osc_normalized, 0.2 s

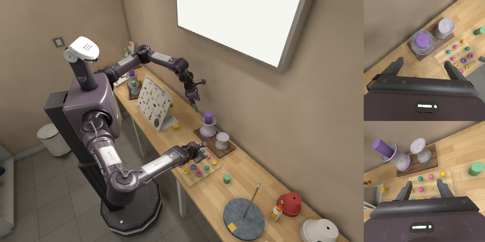R 557 -220 168, 57 47 -67, 31 -88 -36, 66. L 619 58 285, 32 -13 -94, -37 -93 0, 110. Base. Camera 313 -858 1034, 15 72 -68, 97 -24 -4

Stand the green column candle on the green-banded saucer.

[0.188, -0.220, -0.117, -0.168, 0.108, -0.225, -0.20, -0.011, 0.013, -0.009, 0.000, 0.000, 0.000, -1.00, 0.000, 0.000, 0.000]
